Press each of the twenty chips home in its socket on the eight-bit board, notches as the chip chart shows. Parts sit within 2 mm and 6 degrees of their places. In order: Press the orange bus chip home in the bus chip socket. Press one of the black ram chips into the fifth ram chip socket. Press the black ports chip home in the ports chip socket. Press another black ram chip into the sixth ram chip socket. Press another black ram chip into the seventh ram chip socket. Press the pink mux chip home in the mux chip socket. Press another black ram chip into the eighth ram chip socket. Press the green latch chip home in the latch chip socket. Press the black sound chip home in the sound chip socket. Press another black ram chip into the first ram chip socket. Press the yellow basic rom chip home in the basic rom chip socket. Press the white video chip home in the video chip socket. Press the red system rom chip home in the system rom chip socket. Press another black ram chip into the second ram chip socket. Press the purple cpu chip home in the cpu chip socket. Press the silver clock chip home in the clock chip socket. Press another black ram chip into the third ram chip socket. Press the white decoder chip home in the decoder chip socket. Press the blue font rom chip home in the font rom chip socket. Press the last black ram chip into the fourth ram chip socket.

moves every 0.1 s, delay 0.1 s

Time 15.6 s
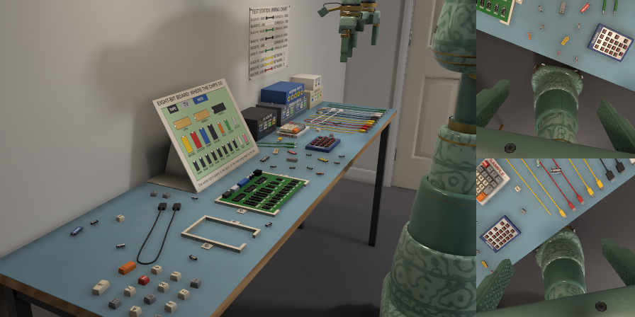C520 R625555721500600500580500560110e691484747 L586555623500600500533500594110e588483553

B500501505
B500504515
B500507527
B500510538
B500513547
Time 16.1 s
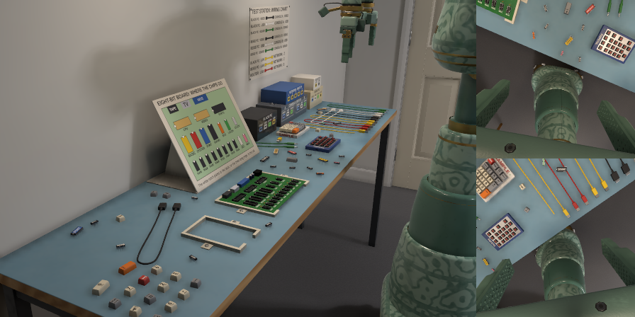C520 R621555718500600499577500563110e685484746 L586555618500600500529501596110e590483548

B500515556
B500517564
B500518571
B500520576
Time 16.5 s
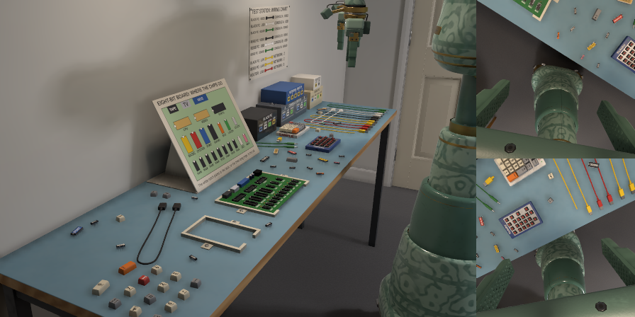C520 R603555700500600500566500575110e663484738 L584555596500600500514500599110e600483527

B500521580
B499522583
B499522582
R502500500500500501500 B499521581
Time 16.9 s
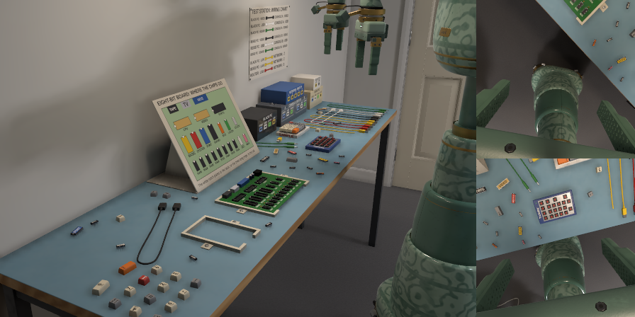C520 R583555669501600500548500588110e632484721 L589555564500600500491500600110e619483501

B500520578
B500520575
B500519570
R500499499 B500516562
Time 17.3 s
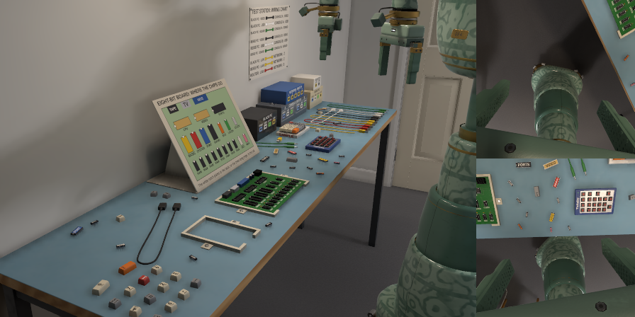C520 R572555636500600500526500596110e607484697 L601555535500600500469500595110e645483480

B500514555
B500512546
B500510535
B500507524
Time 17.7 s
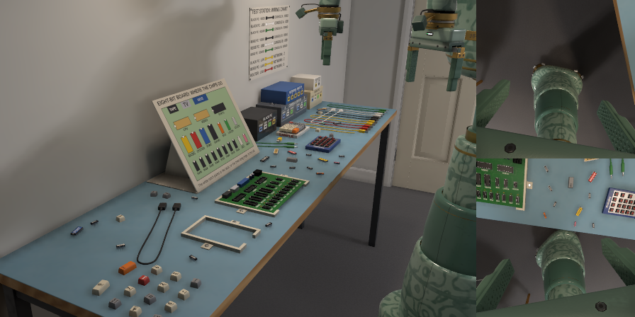C520 R568555610500600500510500599110e593484677 L613555515500600500454500589110e665483469

B500504514
hold
hold
hold
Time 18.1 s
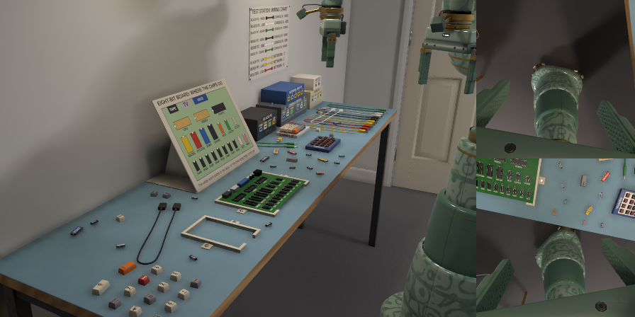C520 R568555602500600500505500600110e590484670 L617555510500600500449500586110e672483466

hold
hold
hold
R500502500 L500502500
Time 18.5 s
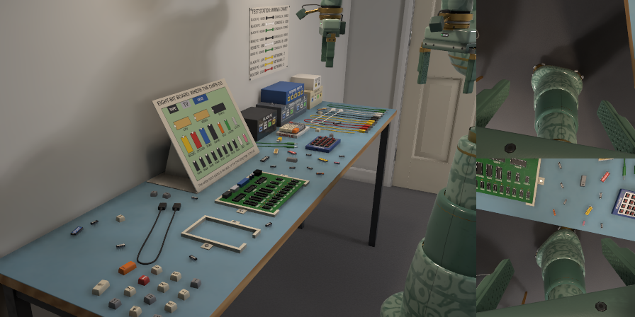C520 R567555603500600500505500600110e590484670 L617555510500600500449500586110e672483466

R500506501e500505500 L500506501e499505500
R501511501e499510500 L501511501e499509499
R501515500e499515500 L501515500e499514499
R500518499e499518500 L500518499e499517499
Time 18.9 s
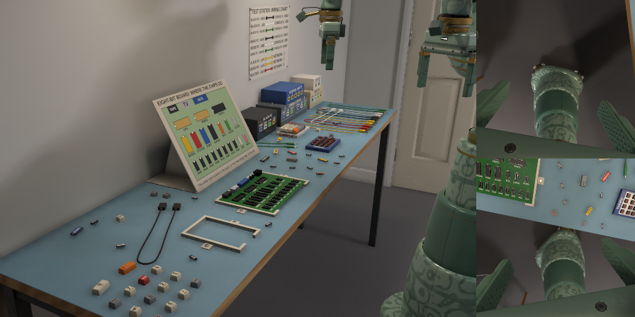C520 R567558603500600500505500600110e590486670 L617558510500600500449500586110e671485466

R500523500e499521499 L500523500e499521500
R501527500e499523499 L500527501e499523500
R501526501e499523499 L501526501e499523500
R500522500e499522500 L501522500e499521499
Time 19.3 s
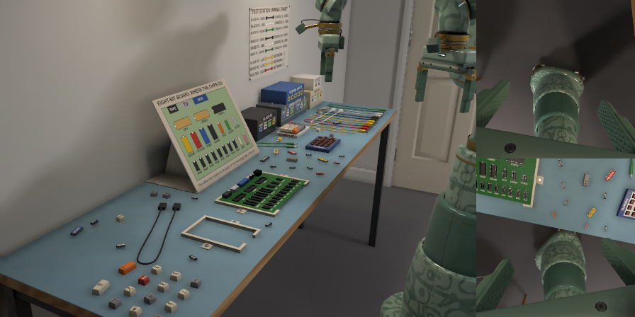C520 R567567603500600500505500600110e589494670 L617568510500600500449500586110e671494466

R500520500e499521500 L500520499e499520498
R501522500e499522500 L500522500e499522499
R501522500e499521500 L500521500e499521499
R500519500e499520500 L500519500e499519499
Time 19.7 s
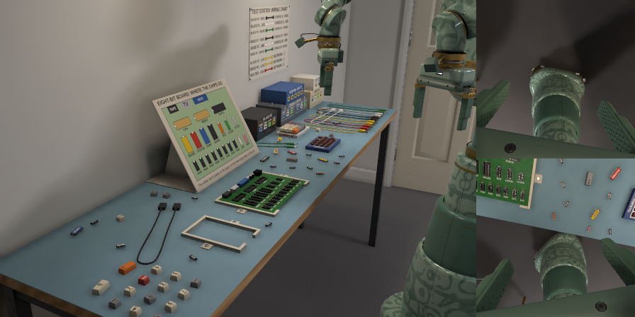C520 R568577603500600500505500600110e589504670 L617577510500600500449500586110e670503465

R500518500e499519500 L501519500e498518498
R501521500e498520500 L501521500e498520498
R500523500e498522500 L500523500e498523498
R500523500e499523500 L500523500e498524498
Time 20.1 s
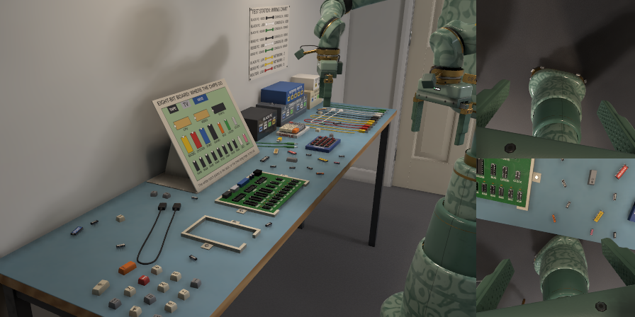C520 R568586603500600500505500600110e588512670 L617586510500600500449500586110e670511465

R500522500e499523500 L500522500e498522498
R501522501e499522500 L501522500e498521498
R501521500e498521500 L501521500e498521498
R501521500e498522500 L501521500e498522498
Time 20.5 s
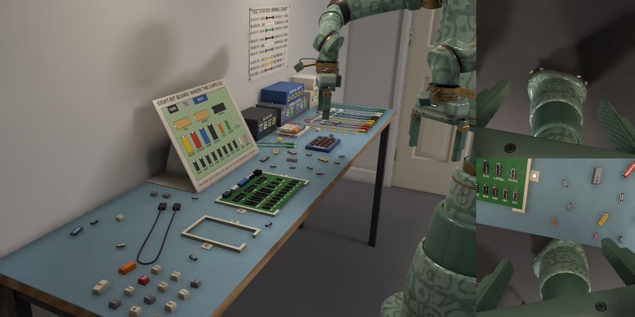C520 R567595603500600500505500600110e588522670 L617596510500600500449500586110e669520464

R500520500e498521500 L500520500e497521498
R500521501e498521500 L500521500e497520498
R500521500e498521500 L500521500e497520498
R501521500e498521500 L501521500e497521497
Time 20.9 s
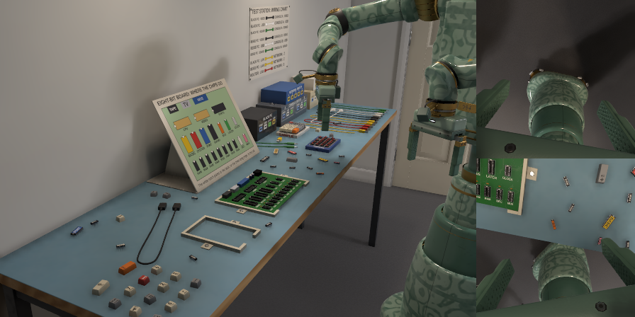C520 R567604603500600500505500600110e587530670 L617604510500600500449500586110e668529463

R500521500e498521500 L500521500e497521497
R500519500e498521500 L500520500e497520497
R500519500e498520500 L500519501e496520497
R501520500e497521500 L501520501e496520497
